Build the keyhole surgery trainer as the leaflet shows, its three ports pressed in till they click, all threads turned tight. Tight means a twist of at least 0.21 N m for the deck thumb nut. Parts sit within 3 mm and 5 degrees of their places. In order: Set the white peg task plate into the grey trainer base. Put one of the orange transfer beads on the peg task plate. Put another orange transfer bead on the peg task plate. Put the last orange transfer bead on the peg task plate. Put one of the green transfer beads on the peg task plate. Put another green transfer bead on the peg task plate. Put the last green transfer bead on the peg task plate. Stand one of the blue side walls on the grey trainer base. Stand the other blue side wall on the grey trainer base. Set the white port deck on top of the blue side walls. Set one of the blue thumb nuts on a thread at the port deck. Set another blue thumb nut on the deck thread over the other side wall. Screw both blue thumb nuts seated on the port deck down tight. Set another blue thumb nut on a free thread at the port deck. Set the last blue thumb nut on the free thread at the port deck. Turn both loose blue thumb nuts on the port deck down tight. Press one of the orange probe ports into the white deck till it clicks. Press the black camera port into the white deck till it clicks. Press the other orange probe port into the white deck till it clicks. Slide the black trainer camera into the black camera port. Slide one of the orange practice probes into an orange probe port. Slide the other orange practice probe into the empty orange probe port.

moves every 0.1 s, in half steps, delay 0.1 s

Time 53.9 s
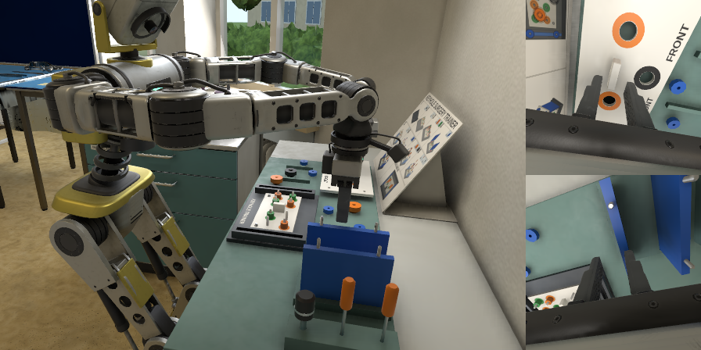C522 R537588411500600501477501403030e468536390 L570603533500600500402500520030e505539564

R507500484498494500500
hold
hold
R500522502
R502544501
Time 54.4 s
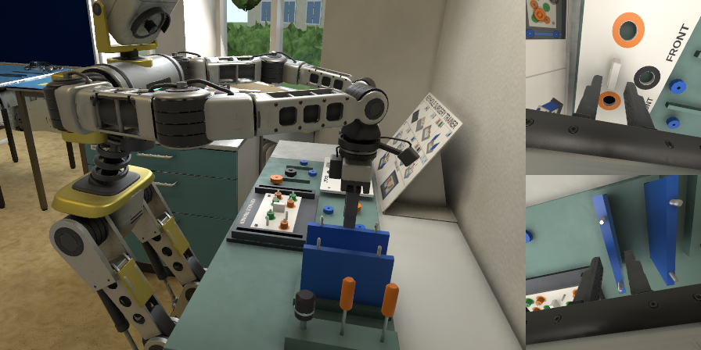C522 R538589409500600500480500402030e468537391 L569603533500600500402500520030e505539564

R500558500
R500556500
R500544500
R500528500
hold
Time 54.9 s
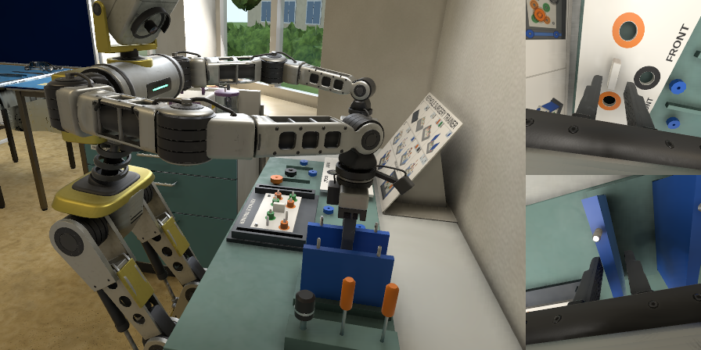C522 R538601409500600500480500402030e469542391 L570603533500600500402500520030e505539564

R500504500
hold
R500500500500500500470
hold
hold
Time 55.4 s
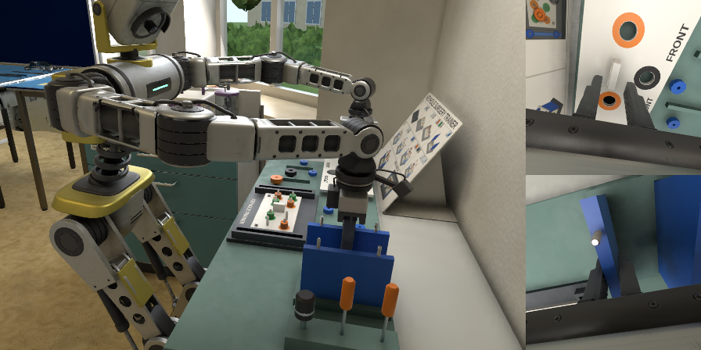C522 R538603409500600500480500402012e469543391 L570603533500600500402500520030e505539564

hold
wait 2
R500474500
R499448504
R495426524
R489422548e499454506
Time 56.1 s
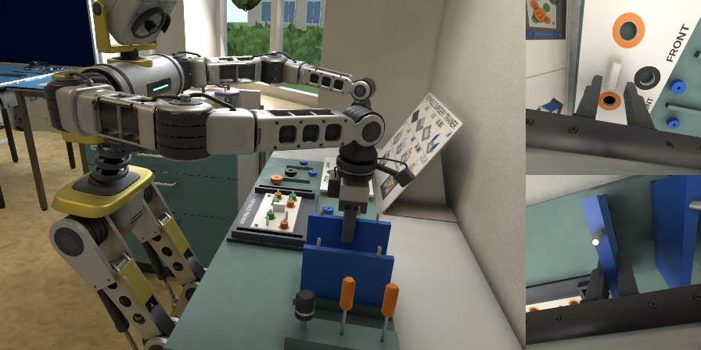C522 R538594411500600500480500402012e468539391 L570603533500600500402500520030e505539564

R481444576
R474474599
R470492608
R470494610
R472496609
